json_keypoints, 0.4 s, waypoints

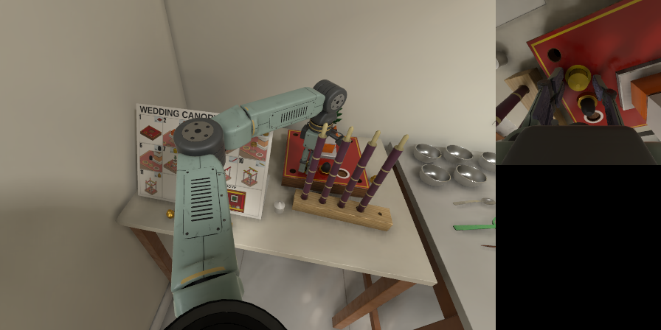R 700 -354 834, 0 0 -100, 70 -71 0, 50. Base. Head -14 44. Camera 236 -20 1345, 69 -18 -70, -25 -97 0
{"arm": {"points": [699.9, -354.9, 953.6, 675.6, -329.2, 833.7, 725.0, -379.5, 833.6]}, "base": [0.0, 0.0, 0.000], "head": [-0.249, 0.772]}

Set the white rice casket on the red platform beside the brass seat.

{"arm": {"points": [669.5, -313.3, 1102.1, 657.2, -277.1, 982.4, 699.5, -338.3, 982.7]}, "base": [0.2, 0.0, 0.000]}
